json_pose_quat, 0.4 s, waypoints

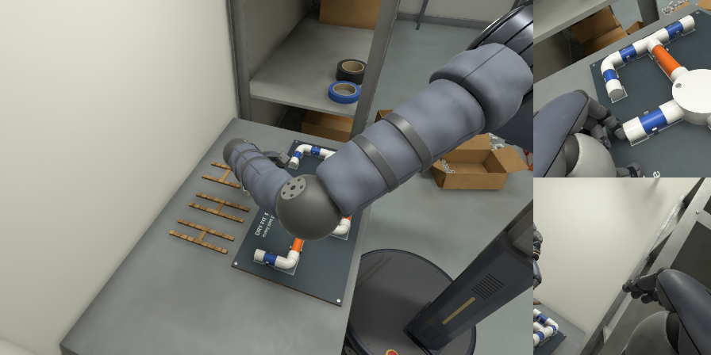R 259 -101 151, 61 61 -50, 36 36 86, 96, tips 15 -12 123, 21 106 124, 4 106 125, -13 107 122, -28 104 102. L 422 329 32, -22 -13 -97, -52 85 0, 18, tips 15 -24 124, 15 -70 126, 7 -44 74, -10 -40 66, -22 -39 59. Camera -36 718 700, 54 -41 -73, -61 -79 -1
{"right": {"position": [0.259, -0.101, 0.151], "rotation": [0.192, 0.333, 0.800, 0.460], "gripper": 0.096, "thumb": [0.015, -0.012, 0.123], "index": [0.021, 0.106, 0.124], "middle": [0.004, 0.106, 0.125], "ring": [-0.013, 0.107, 0.122], "little": [-0.028, 0.104, 0.102]}, "left": {"position": [0.422, 0.329, 0.032], "rotation": [0.123, 0.268, -0.955, 0.036], "gripper": 0.018, "thumb": [0.015, -0.024, 0.124], "index": [0.015, -0.070, 0.126], "middle": [0.007, -0.044, 0.074], "ring": [-0.010, -0.040, 0.066], "little": [-0.022, -0.039, 0.059]}}

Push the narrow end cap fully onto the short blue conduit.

{"right": {"position": [0.258, -0.102, 0.152], "rotation": [0.193, 0.334, 0.800, 0.460]}, "left": {"position": [0.427, 0.333, 0.042], "rotation": [0.126, 0.262, -0.956, 0.034], "gripper": 0.017, "index": [0.018, -0.066, 0.125]}}
